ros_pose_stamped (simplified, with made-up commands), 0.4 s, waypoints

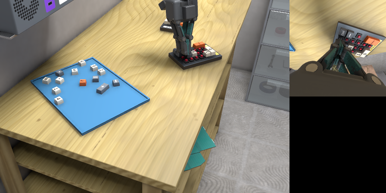R 649 -560 57, -16 20 -97, -76 -65 -1, 0. Camera 555 317 539, 19 -77 -61, -97 -24 1
pose: {position: {x: 0.6490, y: -0.5596, z: 0.0568}, orientation: {x: -0.900, y: 0.417, z: 0.116, w: 0.058}}
gripper: {position: 0.0000}

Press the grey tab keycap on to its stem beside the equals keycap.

pose: {position: {x: 0.6801, y: -0.5329, z: 0.0713}, orientation: {x: -0.836, y: 0.533, z: 0.108, w: 0.074}}
gripper: {position: 0.0250}
